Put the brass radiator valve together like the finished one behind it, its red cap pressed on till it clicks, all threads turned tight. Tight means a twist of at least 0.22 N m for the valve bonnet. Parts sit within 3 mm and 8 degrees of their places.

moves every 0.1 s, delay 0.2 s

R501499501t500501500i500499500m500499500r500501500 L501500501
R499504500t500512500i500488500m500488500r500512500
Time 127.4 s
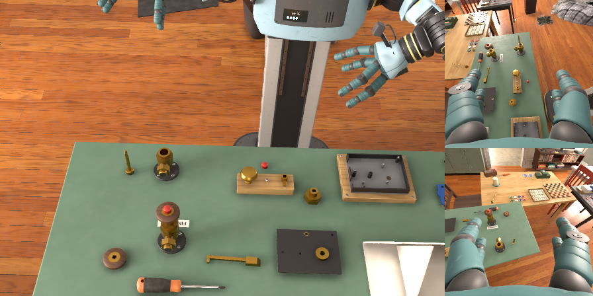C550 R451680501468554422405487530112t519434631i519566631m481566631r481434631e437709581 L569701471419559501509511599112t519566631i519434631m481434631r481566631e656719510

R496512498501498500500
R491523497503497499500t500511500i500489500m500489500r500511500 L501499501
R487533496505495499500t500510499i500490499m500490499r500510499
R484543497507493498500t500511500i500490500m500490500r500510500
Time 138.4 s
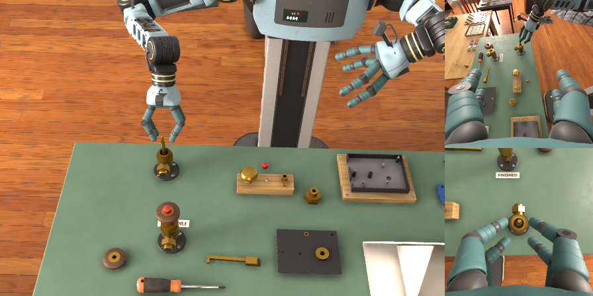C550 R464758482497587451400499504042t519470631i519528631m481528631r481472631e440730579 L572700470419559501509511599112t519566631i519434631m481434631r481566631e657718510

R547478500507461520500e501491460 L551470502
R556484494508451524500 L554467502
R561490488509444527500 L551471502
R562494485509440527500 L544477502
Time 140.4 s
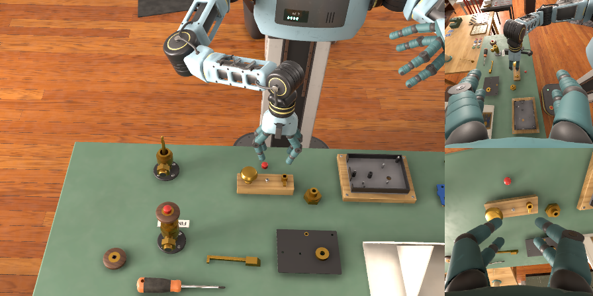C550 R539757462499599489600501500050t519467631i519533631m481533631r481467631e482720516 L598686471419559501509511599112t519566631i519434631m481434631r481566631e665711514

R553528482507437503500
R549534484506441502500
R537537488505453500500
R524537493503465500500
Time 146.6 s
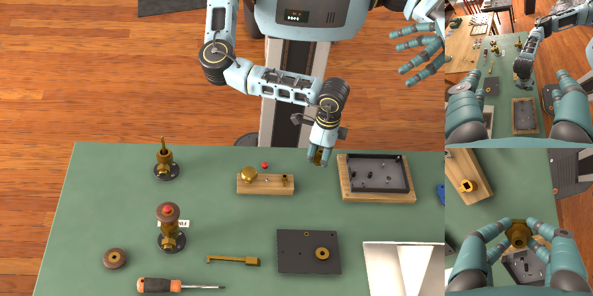C550 R563770475501600499536501593020t519483630i519519631m481518630r481481631e494722513 L597686471419559501509511599112t519566631i519434631m481434631r481566631e665711514

R432464502501490501500m500466481
R430468502501490501500e447476518
R428471501501490501500e449476521
R427473501500490501500e451480525
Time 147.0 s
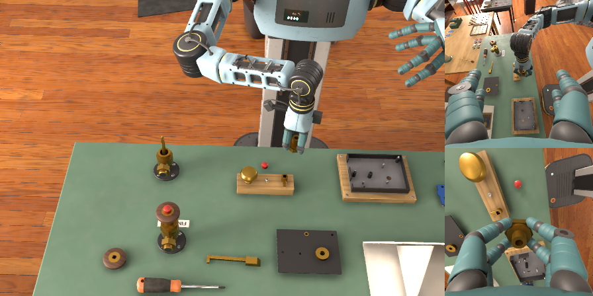C550 R543758475501600499527500596019t519483630i519519631m481518630r481481631e478718517 L597686471419559501509511599112t519566631i519434631m481434631r481566631e665711514

R426476502501490500500e453486529
R425478502500490500500
R425481501500490500500
R424483501500490501500
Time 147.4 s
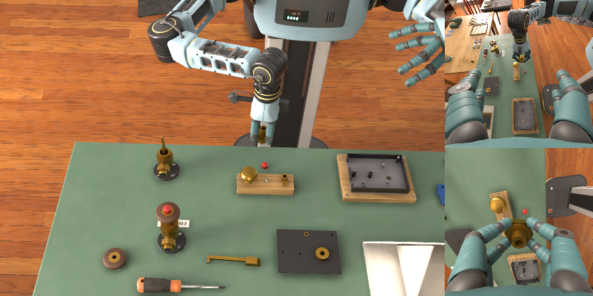C550 R522750476501600499517500599019t519483630i519519631m481518630r481481631e463712526 L597686471419559501509511599112t519566631i519434631m481434631r481566631e665711514

R424485501501490501500
R424488502501491501500
R424491502500491501500
R424495502500492501500e478495530
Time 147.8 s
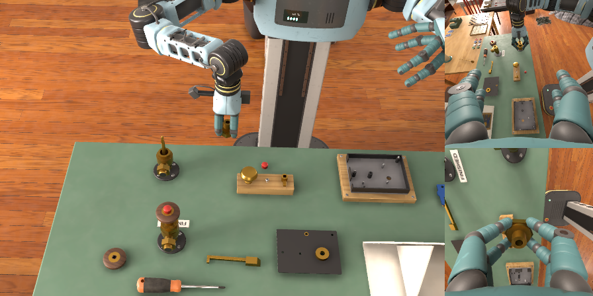C550 R499745476501600500506500600019t519483630i519519631m481518630r481481631e452711536 L597686471419559501509511599112t519566631i519434631m481434631r481566631e665711514

R426499501500492501500e481496529
R432507501500493501500e485497524
R442515501500495501500
R460523502500497501500
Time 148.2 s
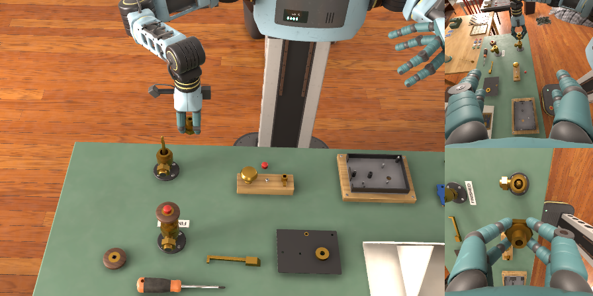C550 R476744476501600500498500600019t519483630i519519631m481518630r481481631e446709545 L597686471419559501509511599112t519566631i519434631m481434631r481566631e665711514

R477526502
R490520502500499501500
Rt500522490m500466480
R500504501
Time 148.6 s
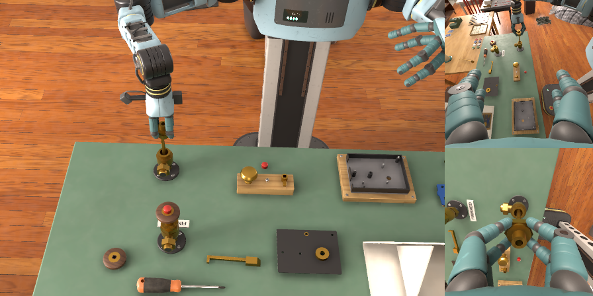C550 R463751477500600500494500600019t519483630i519519631m481518630r481481631e444711549 L597686471419559501509511599112t519566631i519434631m481434631r481566631e665711514

hold
hold
hold
hold
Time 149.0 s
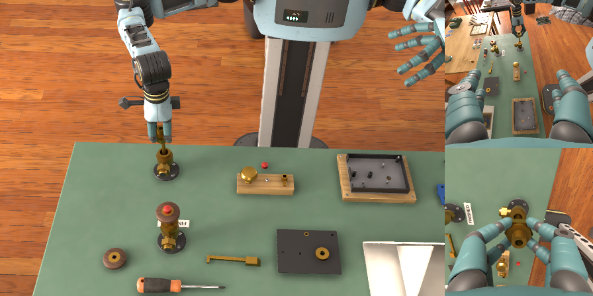C550 R463753477500600500494500600019t519483630i519519631m481518630r481481631e444711550 L597686471419559501509511599112t519566631i519434631m481434631r481566631e665711514

hold
R502499501
R503498501
hold
Rt499521491i501463478m501466480r501535480
R501499501
hold
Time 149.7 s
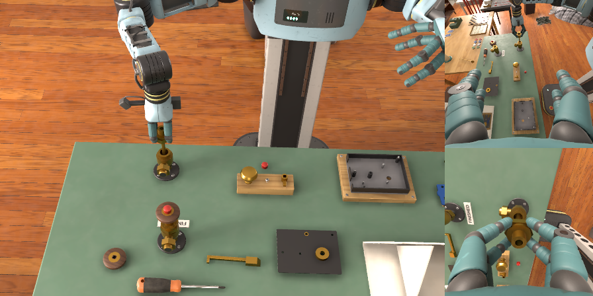C550 R463753476500600500494500600019t519483630i519519631m481518630r481481631e444711549 L597686471419559501509511599112t519566631i519434631m481434631r481566631e665711514

hold
R500502501499501500500
R499505500499503500500
R499510500
R499513501
R500516501
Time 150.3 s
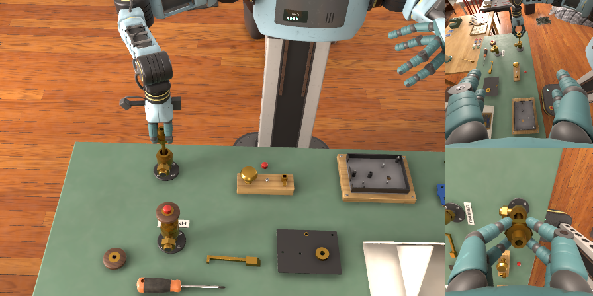C550 R463754476500600500495500600019t519483630i519519631m481518630r481481631e444712550 L597686471419559501509511599112t519566631i519434631m481434631r481566631e665711514

R500516501
R500514501
R500511501
R501507502
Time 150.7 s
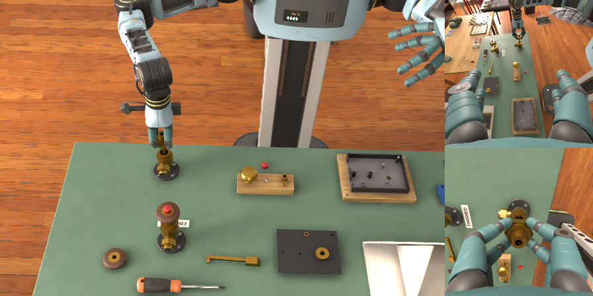C550 R463759476500600500496500600019t519483630i519519631m481518630r481481631e443713550 L597686471419559501509511599112t519566631i519434631m481434631r481566631e665711514

hold
hold
hold
hold
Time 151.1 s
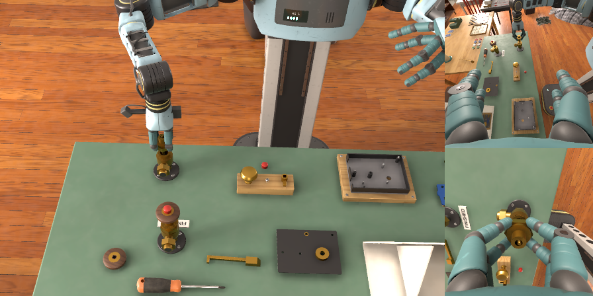C550 R463761476500600499496501600019t519483630i519518631m481518630r481481631e443713550 L597686471419559501509511599112t519566631i519434631m481434631r481566631e665711514

R500500501
R500498501
R500497501
R501498502
R501500502
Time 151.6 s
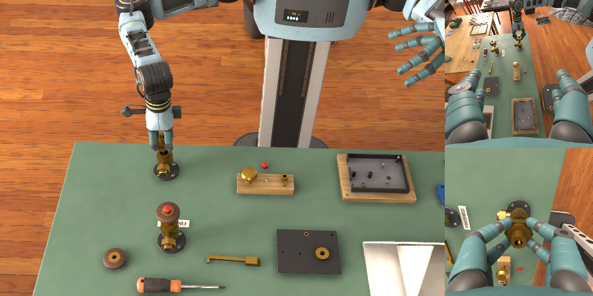C550 R463761476500600500496500600019t519483630i519518631m481518630r481481631e443713550 L597686471419559501509511599112t519566631i519434631m481434631r481566631e665711514

R501503503
hold
hold
Rt499521491i501463478m501466480r501535480
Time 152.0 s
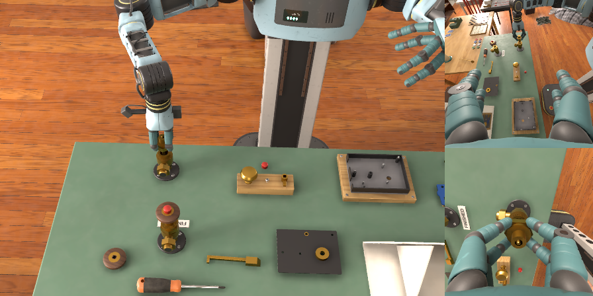C550 R463761477500600500496500600019t519483630i519518631m481518630r481481631e443714551 L597686471419559501509511599112t519566631i519434631m481434631r481566631e665711514

Ri501463478m501466480r501535480
Ri501463478m501466480r501535480
Ri501463478m501466480r501535480
R501500501i501463478m501466480r501535480
R501505500500500499500i501463478m501466480r501535480
R501511499i501463478m501466480r501535479
R500515499i501463478m501466480r501535479
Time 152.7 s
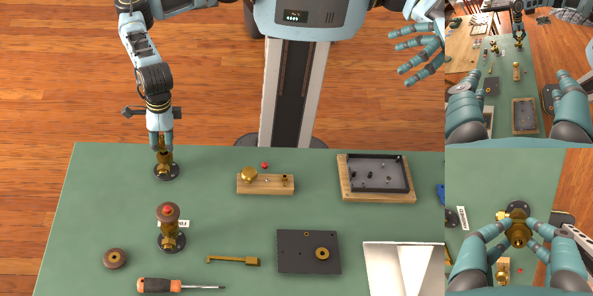C550 R463762477500600500496500600019t519483630i519518631m481518630r481481631e443714551 L597686471419559501509511599112t519566631i519434631m481434631r481566631e665711514

R500517500i501463478m501466480r501535479
R500515501i501463478m501466480r501535479
R501512501i501463478m501466480r501535479
Ri501463478m501466480r501535479
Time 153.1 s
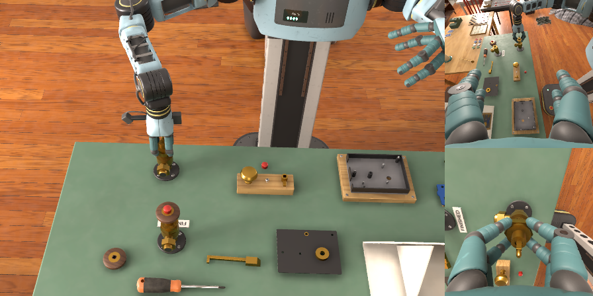C550 R463767476501600500496500600019t519483630i519518631m481518630r481481631e443715551 L597686471419559501509511599112t519566631i519434631m481434631r481566631e665711514

R501505501500503500500i501463478m501466480r501535479
R501502501500521500500i501463478m501466480r501535479
R501500501500543500500i501463478m502466480r502535480
R501500501501561500500i502463478m502466480r502535479
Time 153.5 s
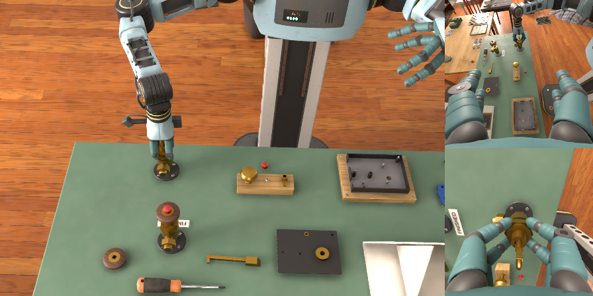C550 R463769476501600500501500600019t519483630i519518631m481518630r481481630e444716551 L597686471419559501509511599112t519566631i519434631m481434631r481566631e665711514

R501500501501570500500i502463478m502466480r502535479e501499498
R501500501500573500500i502463478m502466480r502535479
R501500501500574500500i502463478m502466480r502535479
R501500501500575500500i502463478m502466480r502535479
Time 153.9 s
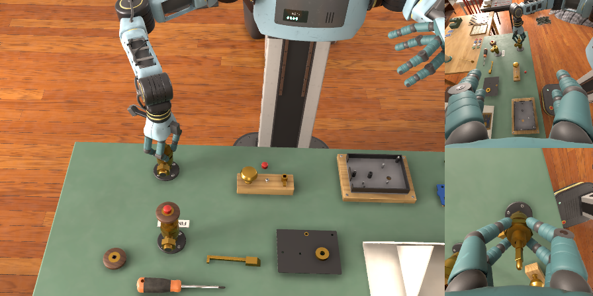C550 R463769476501600500562500578019t519483630i519518631m481518630r481481630e444716550 L597686471419559501509511599112t519566631i519434631m481434631r481566631e665711514

R501500501500575500500i502463478m502466480r502535479
R501500500501575500500i502463478m502466480r502535479
R501500500500575500500i502463478m502466480r502535479
R501500500500575500500i502463478m502466480r502535479e501500498
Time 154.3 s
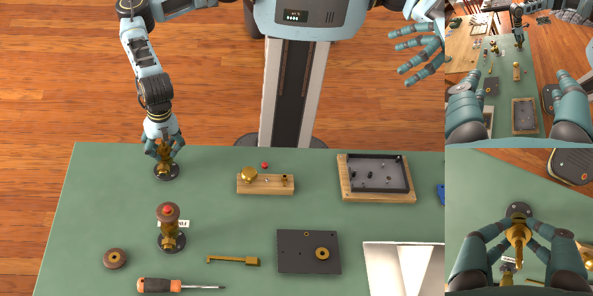C550 R463769476500600500599500511019t519483630i519518631m481518630r481481630e444716550 L597686471419559501509511599112t519566631i519434631m481434631r481566631e665711514

R501500501500575500500i502463478m502466480r502535479
R501500501500575499500i502463478m502466480r502535479
R501500501500575499500i502463478m502466480r502535479
R501500501500575500500i502464478m502466480r502535479
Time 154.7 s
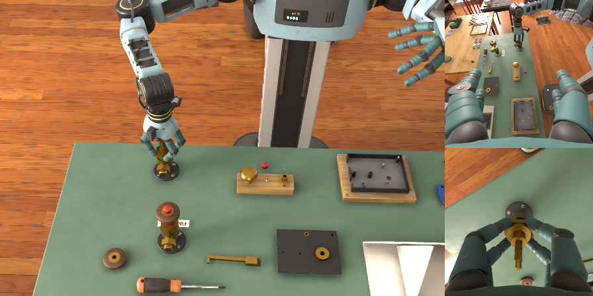C550 R463769476500600500578500437019t519483630i519518631m481518630r481481630e444717550 L597686471419559501509511599112t519566631i519434631m481434631r481566631e665711514

R501500501500574500500i502463478m502466480r502535479
R501500501500574500500i502463478m502466480r502535479e501500498
R501500501500574500500i502463478m502466480r502535479
R500500501500575500500i502463478m502466480r502535479
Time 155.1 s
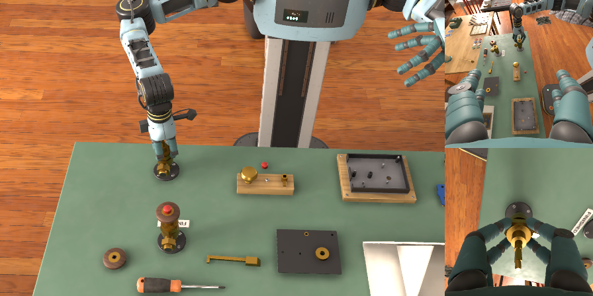C550 R463769476500600500511500401019t519483630i519518631m481518630r481481630e444717550 L597686471419559501509511599112t519566631i519434631m481434631r481566631e665711514

R500499501500575500500i502463478m502466480r502535479
R500499501500575500500i502463478m502466480r502535479
R501499501500575500500i502463478m502466480r502535479
R501499501500575500500i502463478m502466480r502535479e501501498
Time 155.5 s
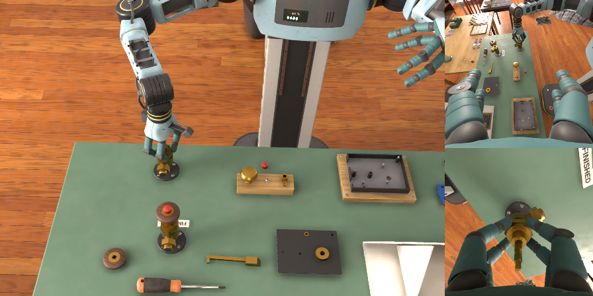C550 R463769476500600500437500422019t519483630i519518631m481518630r481481630e444718550 L597686471419559501509511599112t519566631i519434631m481434631r481566631e665711514

R501499501500575500500i502463478m502466480r502535479
R501499501500575500500i502463478m502466480r502535479
R501499501500575500500i502463478m502466480r502535479
R501499501500575500500i502463478m502466480r502535479
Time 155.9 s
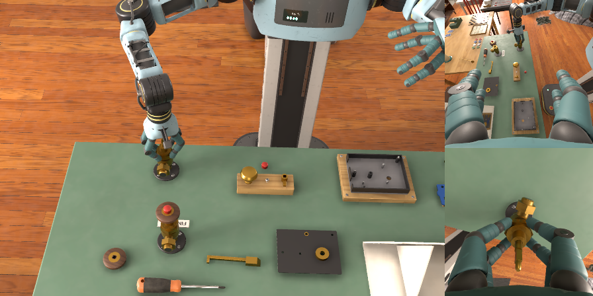C550 R463769476500600501401500490019t519483630i519518631m481518630r481481630e444718550 L597686471419559501509511599112t519566631i519434631m481434631r481566631e665711514

R501499501500571500500i502463478m502466480r502535479e501500498
R501499501500553500500i502463478m502466480r502535480
R501499501500532500500i502463478m502466480r502535480
Rt499521492i502463478m502466480r502535480
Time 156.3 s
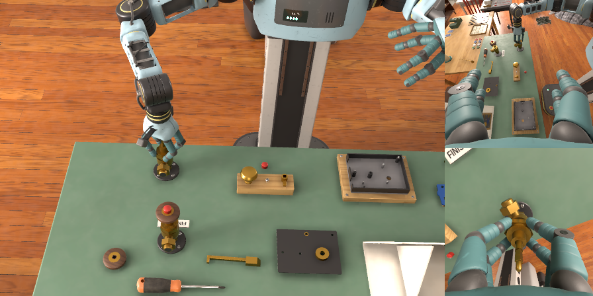C550 R463769476501600500420500560019t519483630i519518631m481518630r481481630e444718550 L597686471419559501509511599112t519566631i519434631m481434631r481566631e665711514

Ri502463478m502466480r502535480
Ri502463478m502466480r502535479
Rt499521491i502463478m502466480r502535479
Rt499516493i502471485m502473486r502528486
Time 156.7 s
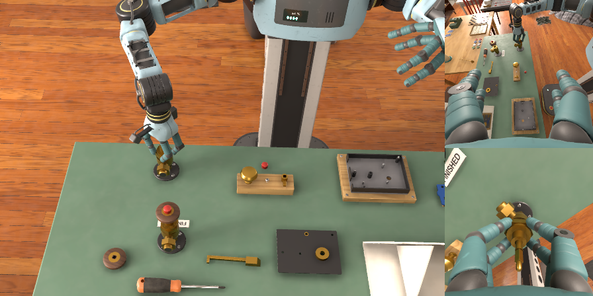C550 R463769476501600500428500569019t519483630i519518631m481518630r481481630e444718550 L597686471419559501509511599112t519566631i519434631m481434631r481566631e665711514

R501499501500498500500t500506499i501489497m501490497r501510497
R501499501500495500500t500499500i500501500m500501500r500499500
R501499501500489500500t500497500i500503500m500503500r500497500
R501500501500482500500t500495500i500504500m500505500r500495500
R501500501500465500500t500489500i500509499m500510500r500491500
R501500501500449500500i500509499m500511500r500491500
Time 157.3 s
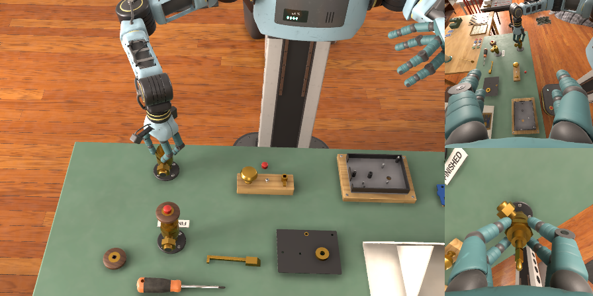C550 R463769476501600500424500565025t519480631i519522631m481521630r481478631e444718550 L597686471419559501509511599112t519566631i519434631m481434631r481566631e665711514

R501499501500436500500t500494500m500506500r500495500
R500499501500430500500i500502500m500502500r500499500
R500499501499427500500e500497499
R500499501499426500500
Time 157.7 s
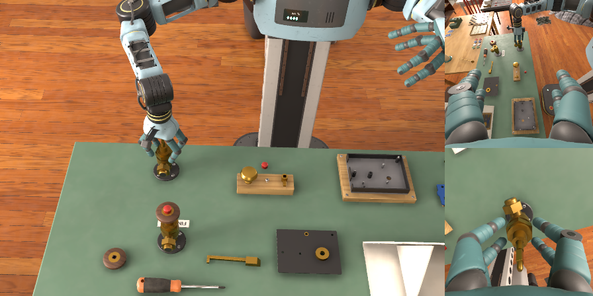C550 R463769476500600501402500518044t519471631i519530631m481530630r481470631e444718550 L597686471419559501509511599112t519566631i519434631m481434631r481566631e665711514

R500499501499426500500
R501499502500426500500i500499500
R501499501500426500500
R501499501500426500500
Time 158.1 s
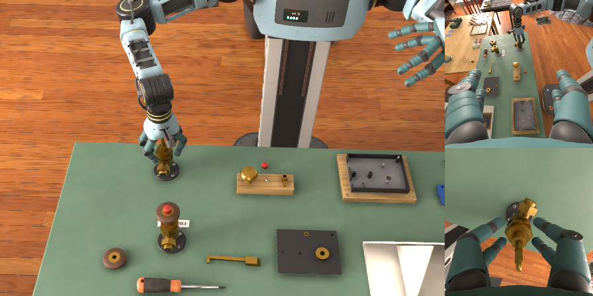C550 R463769476500600500417500444043t519471631i519530631m481530631r481471631e444718550 L597686471419559501509511599112t519566631i519434631m481434631r481566631e665711514

R500499501500426500500
R500499501500426500500e500497499
R500500501500426500500
R500499501500426500500
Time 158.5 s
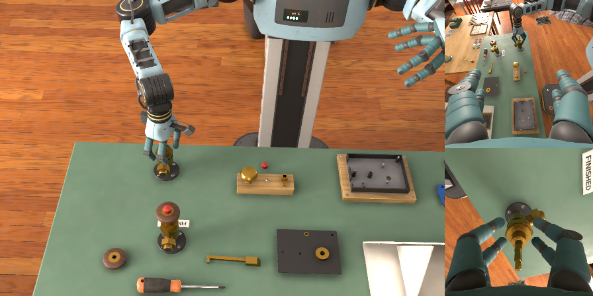C550 R463769476500600500480500402042t519471631i519529631m481530631r481471631e444717550 L597686471419559501509511599112t519566631i519434631m481434631r481566631e665711514

R500500502500426500500
R500499502500426500500
R500500502500426500500
R500499501500426500500
